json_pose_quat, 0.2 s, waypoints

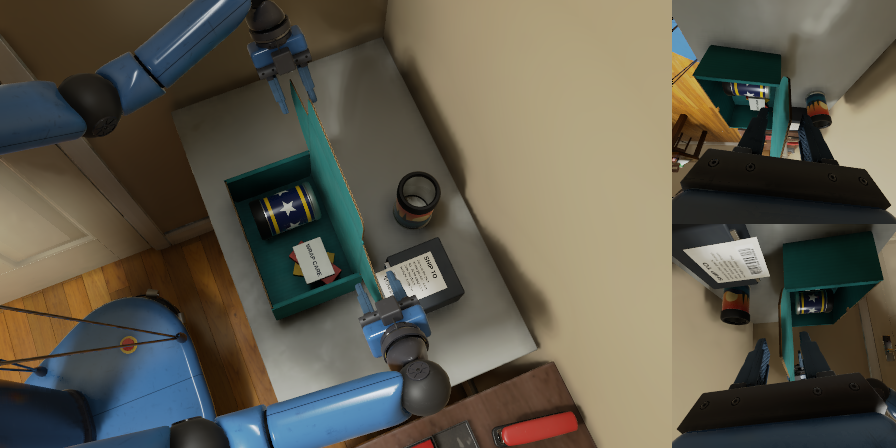R 662 -95 227, 7 79 -61, -99 0 -11, 44. L 662 276 227, 9 -54 -84, 99 -1 11, 44. Base. Camera 506 -292 1301, 12 29 -95, 93 -37 0
{"right": {"position": [0.662, -0.095, 0.227], "rotation": [0.347, -0.650, 0.617, 0.276], "gripper": 0.044}, "left": {"position": [0.662, 0.276, 0.227], "rotation": [0.235, 0.690, 0.665, -0.164], "gripper": 0.044}, "base": [0.000, 0.000, 0.000]}

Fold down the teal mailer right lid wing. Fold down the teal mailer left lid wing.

{"right": {"position": [0.663, -0.095, 0.196], "rotation": [0.319, -0.638, 0.632, 0.303]}, "left": {"position": [0.663, 0.275, 0.198], "rotation": [0.202, 0.683, 0.675, -0.193]}}
